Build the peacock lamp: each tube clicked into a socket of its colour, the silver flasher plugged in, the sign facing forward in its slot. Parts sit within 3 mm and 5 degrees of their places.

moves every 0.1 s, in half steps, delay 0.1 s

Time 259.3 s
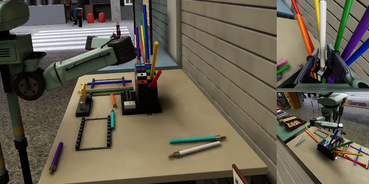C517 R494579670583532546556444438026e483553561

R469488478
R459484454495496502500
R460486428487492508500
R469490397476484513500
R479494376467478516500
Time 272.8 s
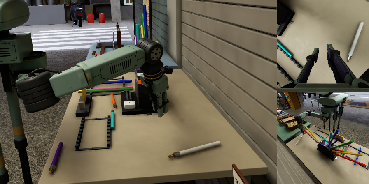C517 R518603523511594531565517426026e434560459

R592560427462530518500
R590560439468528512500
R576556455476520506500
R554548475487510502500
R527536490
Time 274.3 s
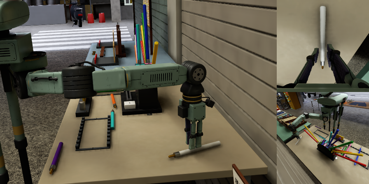C517 R543626504500600500542500409026e457561474

R500526500
R500512500500502500474
R500504500
R500502500500500500500
hold
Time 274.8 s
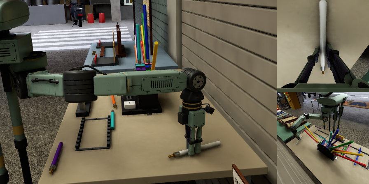C517 R543632504500600500542500409019e458563474

R500500500
hold
hold
hold
R500498500
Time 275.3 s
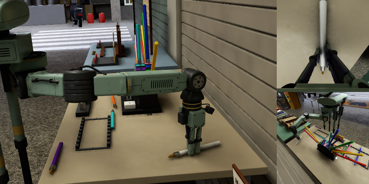C517 R543632504500600500542500409015e458563474

R500482500
R501458498499502497500
R500422483497514484500
R501396468494526468500
R502382454495538454500
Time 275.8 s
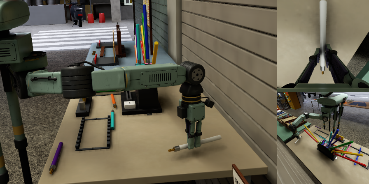C517 R543623503504600499538497408015e455559473

R504380453497546444500
R510382455501550437500e407474458
R517384459506550436500e420498463
R522402469510544442500e443500475
R526416482511536451500
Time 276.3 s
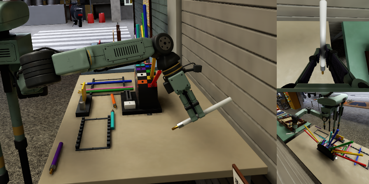C517 R544593492549586486494488401015e432548463

R522444493508524465500
R516468497506514479500
R508488501504506489500
R504496501
hold
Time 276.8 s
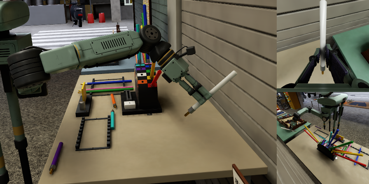C517 R549579489568570480472499404015e427546461

hold
hold
B498503500
B495507500
B491511500
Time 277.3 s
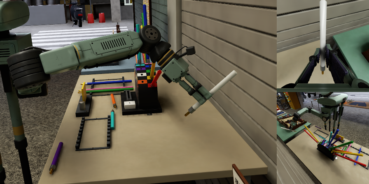C517 R549579490568570480472500404015e427547461

B488516500
B484521500
B481525500
B478528500
B475532500
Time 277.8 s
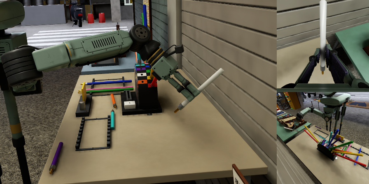C517 R540579499568570480472500404015e419547469

B473536501
B471539501
B469541500
B467542500
R498498499 B466543500
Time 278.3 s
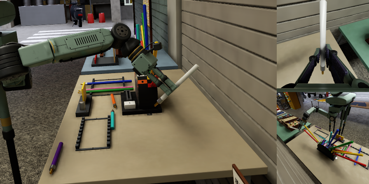C517 R523579518568570480472500404015e403547487

B466544500
B465546500
B465546501
B466545501
B466544500
